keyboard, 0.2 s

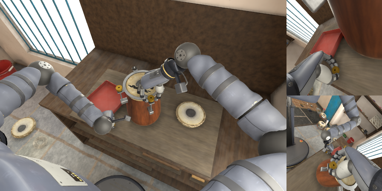R 9 491 355, 0 100 0, -100 0 9, 22, tips 15 28 125, 24 63 126, 6 65 126, -10 40 66, -22 39 59. L -198 761 383, 0 100 0, 26 0 -97, 19, tips 13 -28 124, 23 -62 125, 7 -64 125, -11 -43 56, -22 -42 51. Base. Camera 789, -3 80 60, 100 4 0

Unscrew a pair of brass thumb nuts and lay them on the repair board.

R> q10 x16 thumb 1 12 -3 index -1 0 -1 middle 0 -6 -2 ring 0 1 -2 little 1 0 -1 L> x15
